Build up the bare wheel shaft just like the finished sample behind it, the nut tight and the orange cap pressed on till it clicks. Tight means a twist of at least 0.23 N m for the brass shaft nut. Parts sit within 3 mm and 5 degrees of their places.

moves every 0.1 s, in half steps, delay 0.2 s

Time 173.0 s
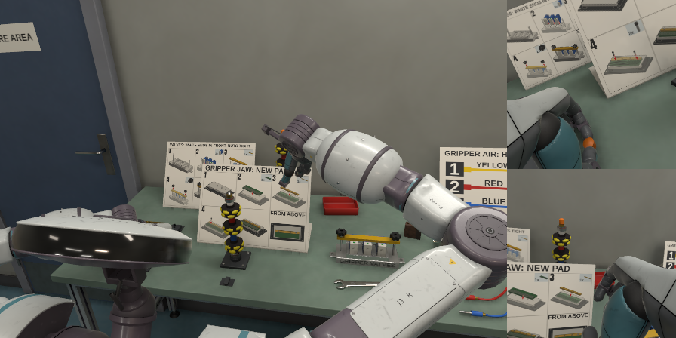C525 R522625499471593522560500580027t524525634i525591635m509554593e594603379 L410697512520598495478500403003t524460632i527428635m509446587e292635432

L547406491500494500500m500500496
L559408488500494500500i501504498m500500496
L567412486t501495498i501505498m500499497
L571416485500498502500t501494497i501506497m500499498e550456548
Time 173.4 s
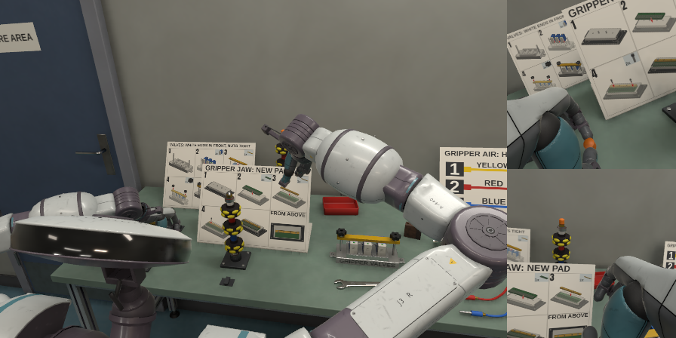C525 R522624499471593522560500580027t524525634i525591635m509554593e594602379 L419678510521598496482500402004t524461633i527427635m509446582e298628438

L572418485500496502500t501493497i501507497m500499498e559450548
L574418485500496500500t501494498i501506497m500499499e560452545
L574422485498496500500t501493498i501507497m500499499e564454545
L575418486500496500500t501492498e567450542
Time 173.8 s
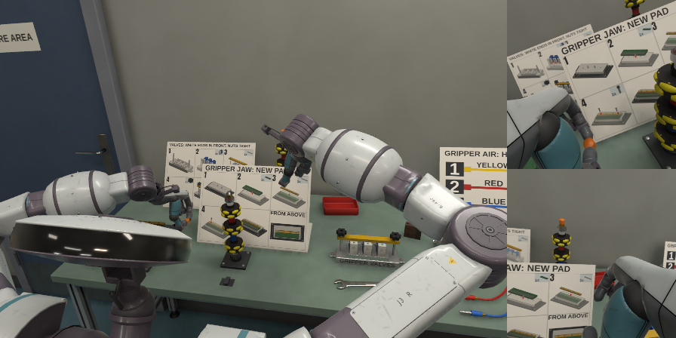C525 R522625499471593522560500580027t524525634i525591635m509554593e594603379 L435660507521598497484500401004t524461632i527428635m509445579e309619448

L574418485500496500500t502491497i502508496e568448537
L574420485e569448533
L572420485500498500500t502490497i502510496e570448529
L569428486500496500500t501494498i501507497e570452525
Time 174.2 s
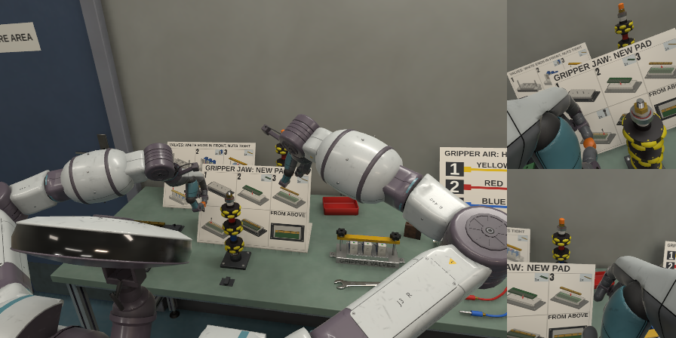C525 R522625499471593522560500580027t524525634i525591635m509554593e594603379 L451642504521598497487500401004t524460632i528428635m509444578e324607456

L551446490t501496499i500505498e553462516
L534464494
L514482497t501495498i501506497
Li501505498
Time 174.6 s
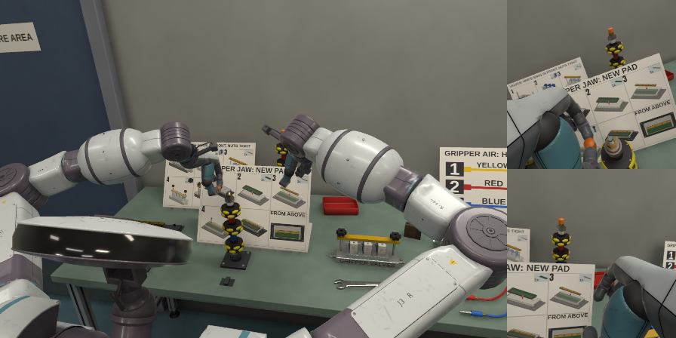C525 R522624499471593522560500580027t524525634i525591635m509554593e594603379 L463629501521598497489500401004t524461633i527428636m509444578e336599460

hold
hold
L528504496504500499500t501495499
L550508492508500498500
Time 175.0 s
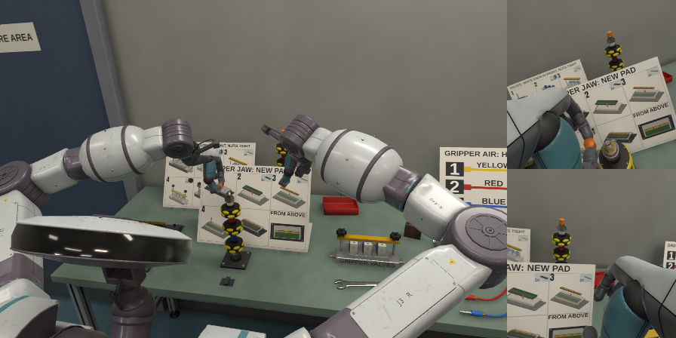C525 R522624499471593522560500580027t524525634i525591635m509554593e594603379 L463629501521598498489500401004t524461633i527427636m509444578e337599460

L538510495
L513510501t501495498
L499510504
L497510505
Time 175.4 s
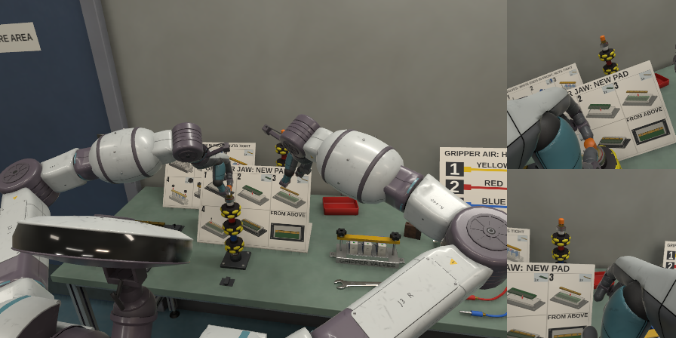C525 R522625499470593522560500580027t524525634i525591635m509554593e594603379 L471630501521598501489503401005t524461633i527427636m509444578e342599462

L499510502
L500510500
hold
hold
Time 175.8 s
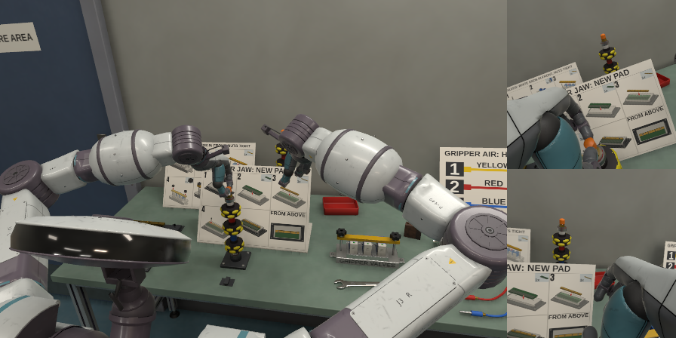C525 R522624499471593522560500580027t524525634i525591635m509554593e594603379 L470632501522598501489503401004t525461633i527427636m509444578e342600463

hold
L500504500t501494498i501506497m500500501e500496498
L500508500t501490496i502510495m500501502e500496498
L500510500t501487495i502513493m500500501
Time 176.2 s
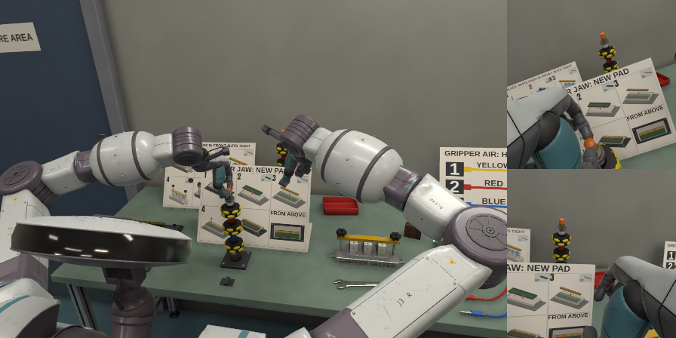C525 R522624499471593522560500580027t524525634i525591635m509554593e594603379 L470633501522598501489503401004t525461633i527427636m509444579e342600462

L500512500t502485494i503514492
L500514500t502483493i503516491m500500499
L500516500t503481491i503519489m500500499
L500516502t504479490i503521488
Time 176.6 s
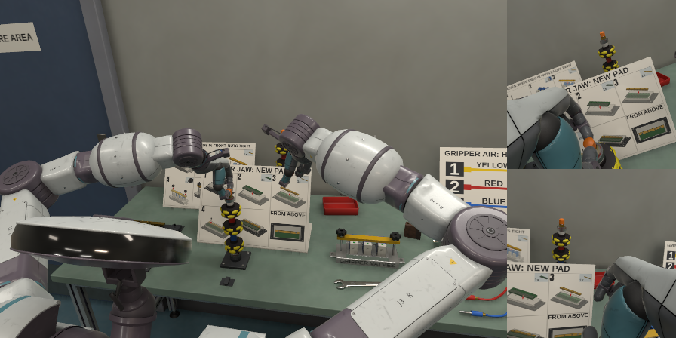C525 R522624498471593522560500580027t524525634i525591635m509554593e594603379 L470634501522598501489504401003t524459632i528428635m509444580e341600462

Lt504476489i504523487
Lt504474488i504525485
hold
L500510502
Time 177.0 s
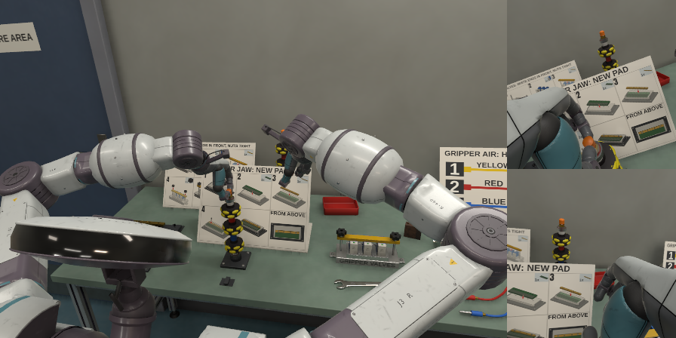C525 R522624498471593522560500580027t524525634i525591635m509554593e594603379 L470635501522598501489504401002t523459631i527429634m509444579e341601463

L500502502
L500492502
L500492502
hold
Lt506474486i505525483
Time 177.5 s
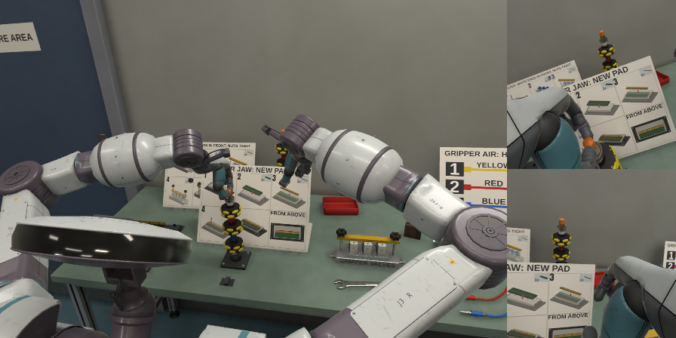C525 R522625499471593522560500580027t524525634i525591635m509554593e594603379 L470634501521598501489503401002t523459632i527429635m509444579e342600463

hold
Lt505480490i504520488
Lt502493497i501507496
Lt499500500i499500500
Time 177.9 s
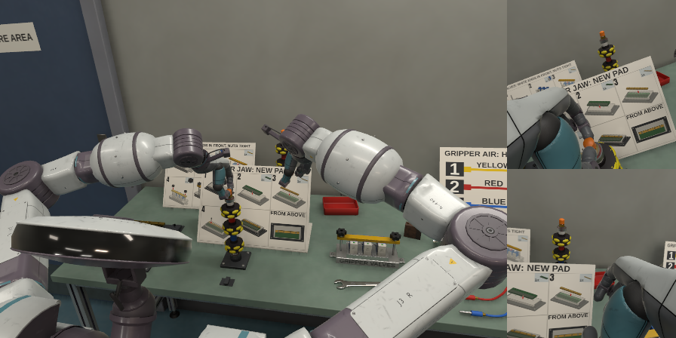C525 R522624499471593522560500580027t524525634i525591635m509554593e594603379 L470634501521598501489503401002t523459632i528429636m509444579e342600463

Lt500501500
Li500500499
Lt500500499i500500499
Lt500502499i500498499
Lt501506501i499492499m500501504
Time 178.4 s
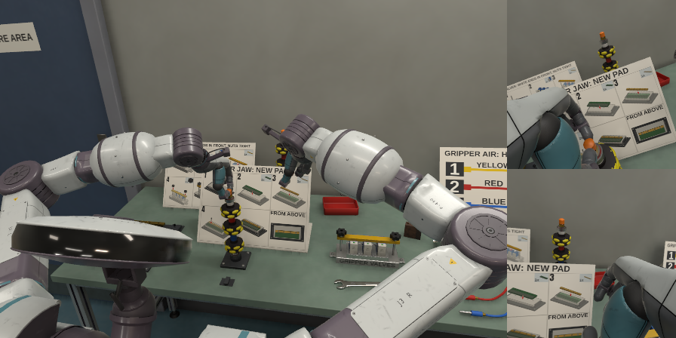C525 R522624499471593522560500580027t524525634i525591635m509554593e594603379 L470633501522598501489503401006t522462633i527427636m509444579e342600463

Lt502508502i499489499m500500507
Lt501504501i499493500m500500507
Lt501499499i500499500m500500508
Lt500496499m500501506
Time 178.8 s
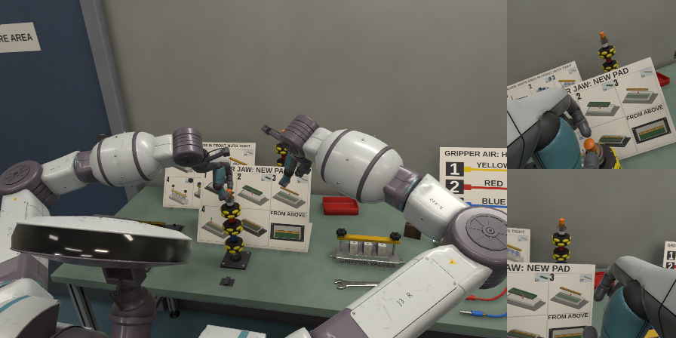C525 R522624499471593522560500580027t524525634i525591635m509554593e594603379 L470633501522598501489503401018t524469634i526417635m509445585e342600463

Lm500501505
hold
L498500500m500500502
L486494501
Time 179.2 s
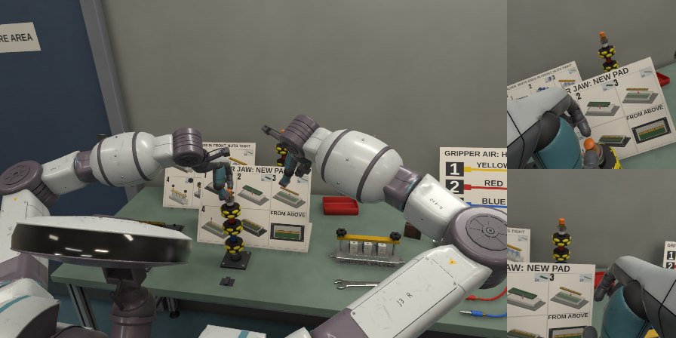C525 R522624499471593522560500580027t524525634i525591635m509554593e594603379 L470633501522598501489503401013t524466633i526418635m509446592e342600463

L468486503
L439478504500498500500e449498475
L415472504500494498500e430498463
L399474499499488494500e418508456
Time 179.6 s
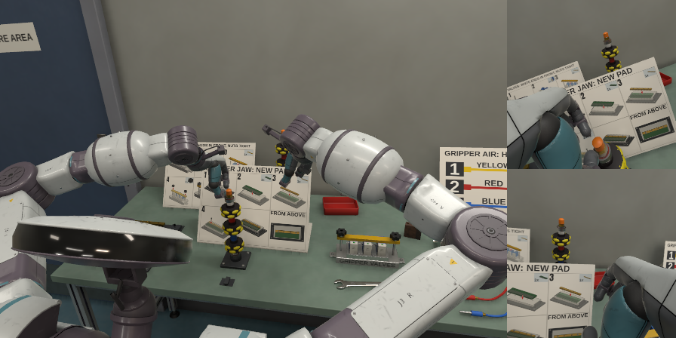C525 R522625499470593522560500580027t524525634i525591635m509554593e594603379 L463631502521598501489503401013t524465633i526418635m509446593e335600460

L394482494498484492500t500502500i499498500e417514452
L393490490498478492500t500506500i499494500e416518448
L396494485498474490500t500509500i499491500e419520445
L397498483496474491500t500508501e421524443
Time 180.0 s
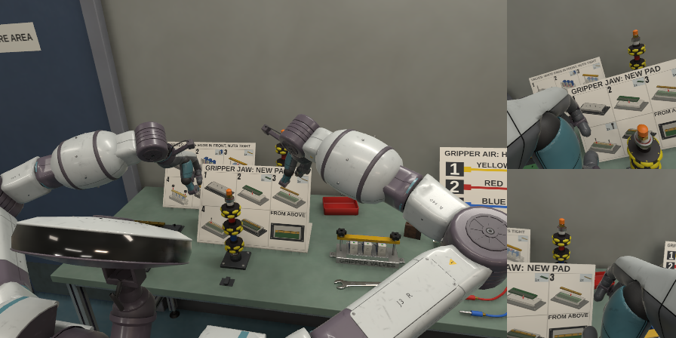C525 R522624499471593522560500580027t524525634i525591635m509554593e594603379 L441627501527596503502503400016t524467633i525416635m509446593e316603449

L404496484498474490500t500504500e431522444
L427498488498480492500e449520457
L455500492497488497500e469512472
L481502498
